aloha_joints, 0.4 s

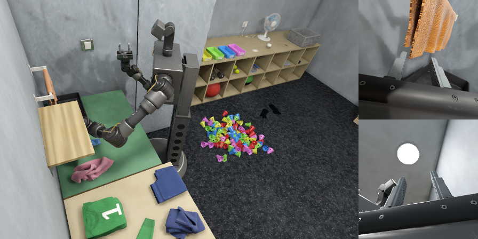R joints 1 -7 10 135 -30 43 89, 341 -195 1276, 0 24 97, 99 16 -4, 50. L joints 49 36 -84 81 34 -3 60, 714 166 965, 86 -50 9, -50 -86 0, 46. Torso joints 771. Base. Camera 155 1322 2058, -14 -71 -69, -99 6 15
[0.847, 0.620, -1.463, 1.410, 0.585, -0.051, 1.054, 0.42, 0.021, -0.124, 0.175, 2.361, -0.516, 0.758, 1.553, 0.45, 0.771, 0.000, 0.000, 0.000]

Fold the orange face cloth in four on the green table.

[0.868, 0.571, -1.447, 1.337, 0.553, -0.038, 1.071, 0.42, 0.021, -0.124, 0.174, 2.361, -0.517, 0.757, 1.552, 0.45, 0.771, 0.000, 0.000, 0.000]
